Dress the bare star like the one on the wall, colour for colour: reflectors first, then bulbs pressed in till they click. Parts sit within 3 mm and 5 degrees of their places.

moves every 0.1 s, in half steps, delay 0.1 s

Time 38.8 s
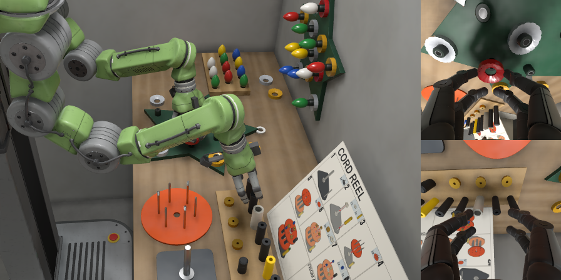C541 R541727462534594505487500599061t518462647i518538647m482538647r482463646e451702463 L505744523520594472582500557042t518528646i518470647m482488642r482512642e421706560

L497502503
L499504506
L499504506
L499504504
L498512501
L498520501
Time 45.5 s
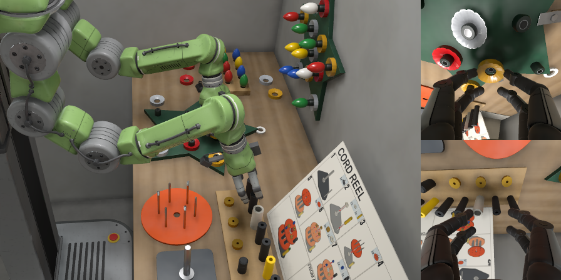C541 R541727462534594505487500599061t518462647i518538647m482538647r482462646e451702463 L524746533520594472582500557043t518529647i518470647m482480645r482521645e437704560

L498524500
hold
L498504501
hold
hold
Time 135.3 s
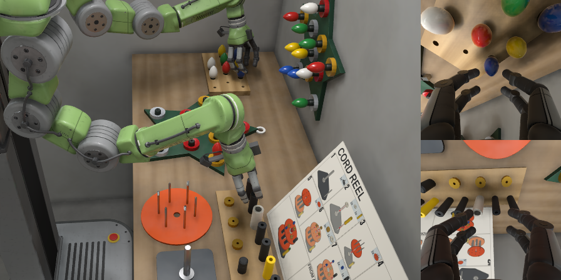C541 R541727462534594505487500599061t518462647i518538647m482538647r482463646e450701463 L547740615527594479561500580040t518528646i518472646m482472647r482527647e463687591

L498514500t500497500i500505499m500505499r500494499
L498504500t500501500i500500501m500501500r500498500
Lt500498499i500503499m500502499r500498499
Lt500493498i500508498m500507498r500493498
L498494500t500490497i500513496m500512496r500488496
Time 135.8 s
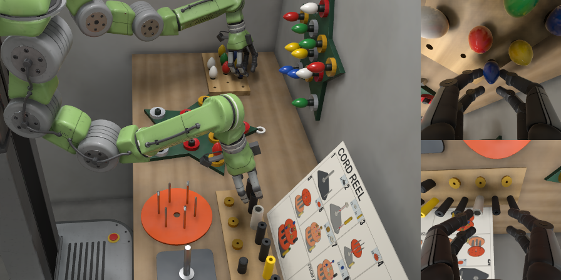C541 R541727462534594505487500599061t518462647i518538647m482538647r482462646e450701463 L547745615527594479561500580025t518521646i518480647m482482646r482518646e462688590

L498488500t500490497i500514495m500512496r500488496
L498482500i500514495
L497478497t500490497i500514495
L497474497
L499470498
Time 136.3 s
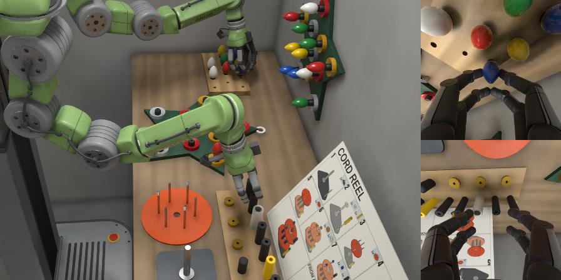C541 R541727462534594505487500599061t518462647i518538647m482538647r482462646e450701463 L547742615527594479561500580022t518519646i518481646m482493642r482507643e462688590

L498464500
L497462497500498500500
L486468489500486500500
L472480477500474500500e469524474
L462490469500464500500e459536466
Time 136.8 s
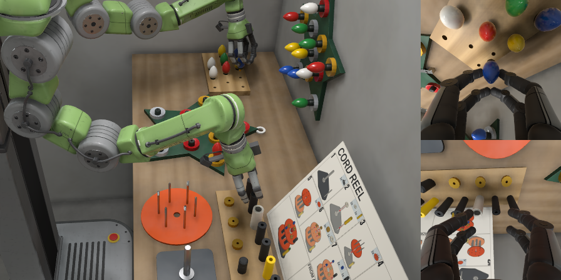C541 R542727462534594505487500599061t518462647i518538647m482538647r482463646e450701463 L546734613529594481555500583022t518519646i518481646m482493642r482507643e461686590

L461492464500462502500
L462496462498460501500
L462498462498460500500
L462500462500460500500
L464498461500460500500
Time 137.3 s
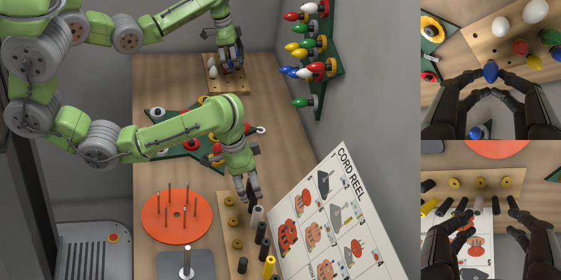C541 R541727462534594505487500599061t518462647i518538647m482538647r482462646e451701463 L536733605534594492523500597022t518519646i518481646m482493642r482507643e449694580

L465498457500460502500
L463498456500460502500
L461498454500462500500
L460500452500462500500
L455498446500460500500
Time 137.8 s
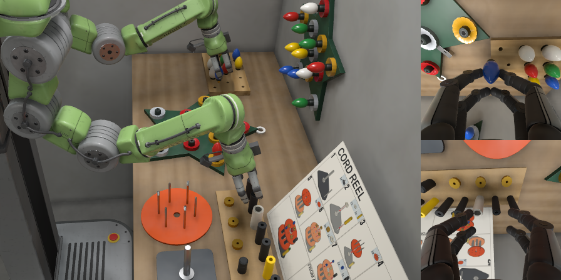C541 R541727462534594505487500599061t518462647i518538647m482538647r482462646e451701463 L527732594534594505488500599022t518519646i518481646m482493642r482507643e437698571

L445498444498460500500
L428500440498460500500
L412500436500460502500
L402500436500460502500
L399500442498460501500
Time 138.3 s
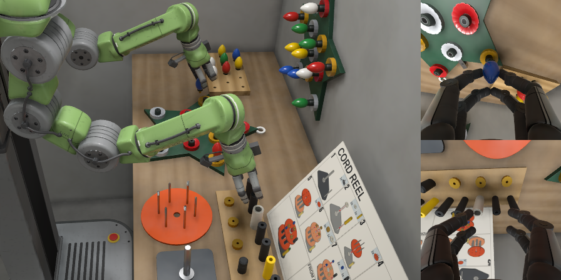C541 R541727462534594505487500599061t518462647i518538647m482538647r482463646e451701463 L510732579531594517454500589022t518519646i518481646m482493642r482507643e420699564

L396500445498460501500
L395502449500460502500e423492513
L397504456500462502500
L406510464498464501500
L436518477498474501500
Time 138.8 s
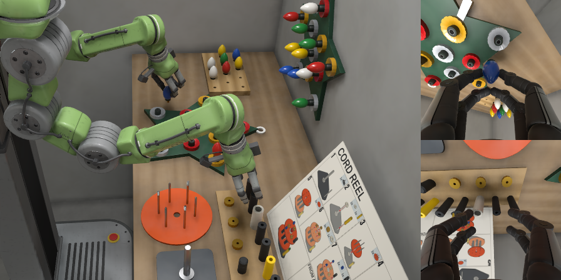C541 R541727462534594505487500599061t518462647i518538647m482538647r482463646e451701463 L483732566524594526426500568022t518519646i518481646m482493642r482507643e398696565

L466526488500488502500
L489520495500496502500
L496510499
hold
hold
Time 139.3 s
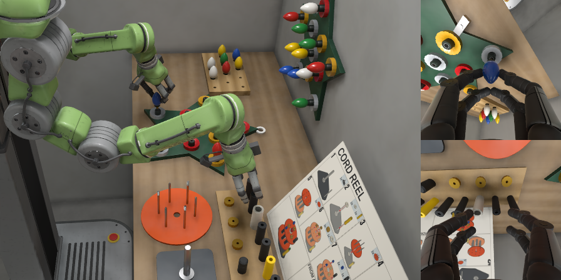C541 R542727462534594505487500599061t518462647i518538647m482538647r482462646e451701463 L477736564521594527420500561022t518519646i518481646m482493642r482507643e392694569

hold
hold
hold
L498500501
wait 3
L500506502
Re500498500 L499512504e500514498
L499518504e500518498
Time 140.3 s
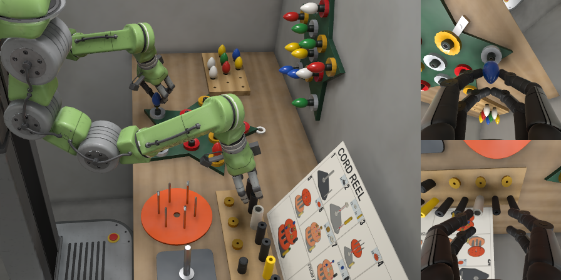C541 R541727462534594505487500599061t518462647i518538647m482538647r482462646e451701463 L477737564521594527420500561022t518519646i518481646m482493642r482507643e392694569

L500520502
hold
L498504500
hold
hold
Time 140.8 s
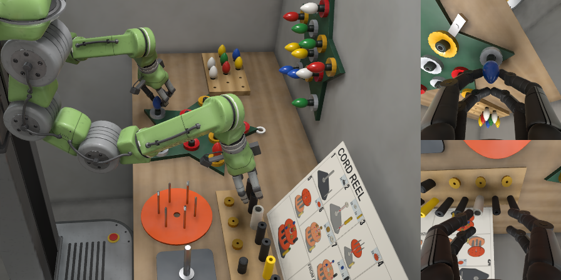C541 R541727462534594505487500599061t518462647i518538647m482538647r482462646e451701463 L478740565521594527420500561022t518519646i518481646m482493642r482507643e392697569

L496510499t500486495i500520493m500508497r500492497
L496518499t500472486i500539478m500525484r500475484
L498522500t500460473i500554457m500540465r500460465
L496524499t501457469i500556452m500542460r500458460
L496524499t501458470m500541462
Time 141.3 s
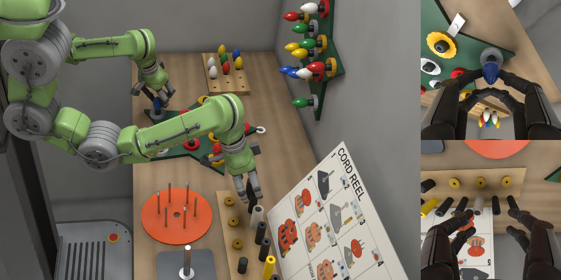C541 R541727462534594505487500599061t518462647i518538647m482538647r482462646e451701463 L478742565521594527420500561021t518518646i518481646m482495642r482505642e392698569

Lr500459462
L494514499
L494506499t501459472i500555454
hold
L494506499
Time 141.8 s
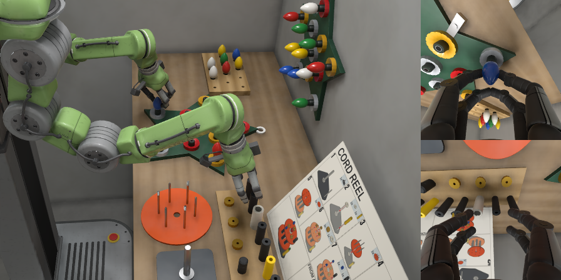C541 R541727462534594505487500599061t518462647i518538647m482538647r482462646e451701463 L478742565521594527420501561020t518517644i518481645m482496641r482504641e392698568

hold
hold
L495498497
L495492497
Le502502500
hold
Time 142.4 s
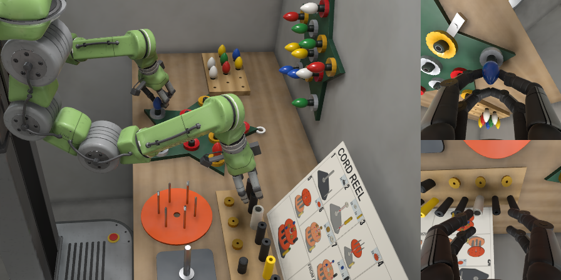C541 R542727462534594505487500599061t518462647i518538647m482538647r482462646e451701463 L478742565521594527420500561020t518517644i518482645m482496641r482504641e392698569

hold
hold
L495496497t500467481i500547469m500533474r500466474
L495498497t500488495i500519493m500513493r500487493
Lt500501500i500500501m500500501r500500501
Lt500501500i500499500m500499500r500501500
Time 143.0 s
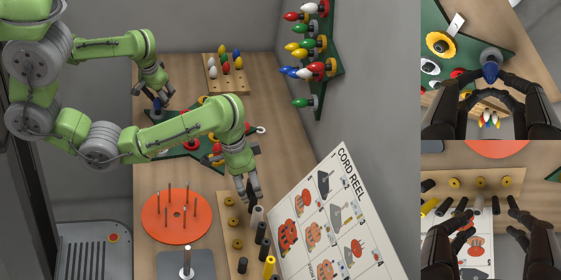C541 R542727462534594505487500599061t518462647i518538647m482538647r482462646e451702463 L478742565521594527421500561020t518517645i518481646m482495641r482505642e392698569

L496498499t500501500i500499500m500499500r500501500
L500496502t500501499i500499499m500499499r500501499
L514484518500494500500t501506500i500496499m500493501r500507501
L533472536500488500500t501514501i500489499m500480503r500520503
L554472558500480500500t501512502i500490501m500479504r500521504
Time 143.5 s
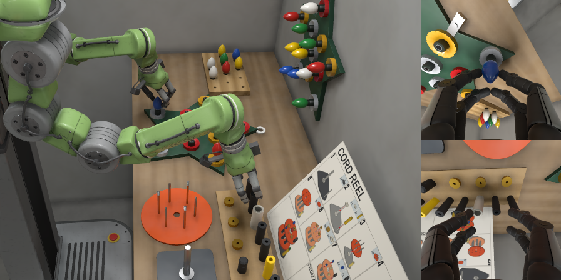C541 R541727462534594505487500599061t518462647i518538647m482538647r482462646e451702463 L478740566521594527420500560028t518521645i518477646m482492642r482508642e393698568

L569478575500476500500t500507501m500483503r500517503
L575486585500474500500t500501501i500498501m500490502r500509502
L573490591502474499500r500505500
L573490593502474499500r500503500
L569492594502474499500
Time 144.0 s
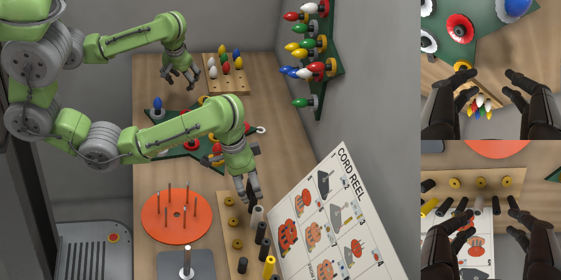C541 R542727462534594505487500599061t518462647i518538647m482538647r482462646e451702463 L495736585514594531409500542048t519532647i518468647m482469646r482530647e413699563

L562492596500474498500m500499500
L555492601500472498500
L547490605500470498500
L543490606502468499500
L541490608502466499500
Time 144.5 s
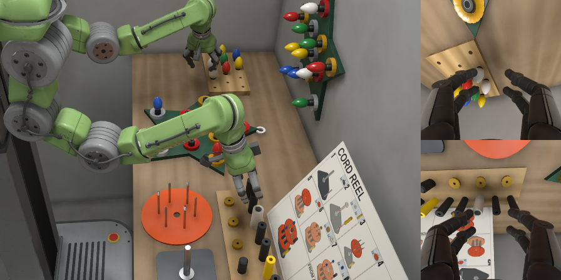C541 R541727462534594505487500599061t518462647i518538647m482538647r482462646e451702463 L511734611506594533402499519048t519532647i518468647m482468647r482532646e436695570

L541490608502464499500
L541492608502464499500
L541492608502464499500
L541494606502466499500
L537498597502468499500
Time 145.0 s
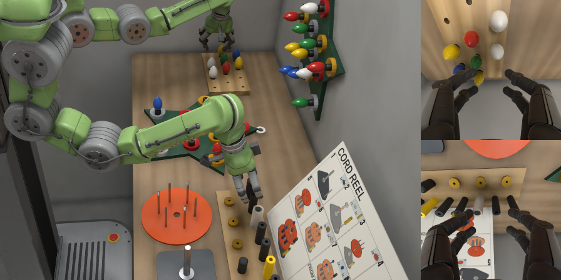C541 R541727462534594505487500599061t518462647i518538647m482538647r482462646e451702463 L521732639495594533401499487048t519532647i518468647m482468647r482532646e456686584

L521510569501478496500
L506520536501490496500
L497520512
hold
hold
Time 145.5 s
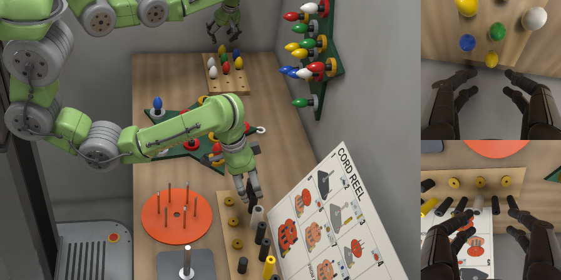C541 R541727462534594505487500599061t518462647i518538647m482538647r482462646e451702463 L526735654490594532404499471048t519532647i518468647m482468647r482532646e466679595

hold
hold
hold
hold
hold
